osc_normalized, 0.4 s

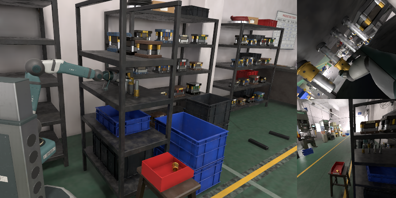R 492 -470 1014, 14 -98 -11, 99 15 -2, 12, tips 19 33 124, 15 75 125, 6 45 63. Camera -918 -824 1307, 95 15 -28, 17 -98 5

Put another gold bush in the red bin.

[-0.001, -0.004, 0.071, 0.000, 0.000, 0.000, 1.00, -0.010, 0.002, 0.004, -0.002, -0.007, -0.007, 0.000, 0.000, 0.000]
